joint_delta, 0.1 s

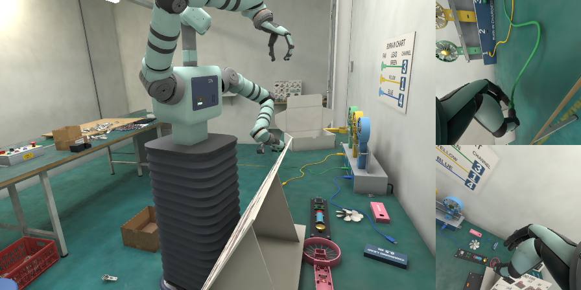R joints 137 53 -92 104 -112 100 -125, 431 -52 513, 0 0 -100, 99 -15 0, 35, tips 12 15 104, 18 63 106, 4 63 105. L joints 29 66 -82 128 68 -152 150, 246 396 43, -28 66 -69, -92 -39 0, 3, tips 15 -28 91, 16 -48 92, 5 -37 53. Torso joints 319. Base. Camera 761 -918 485, -55 79 -27, 83 55 -7

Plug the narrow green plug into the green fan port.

R500500500499500500499499t500500500i500500500 L508508498512525481517498t502481488i504517488m500500500 B500500500
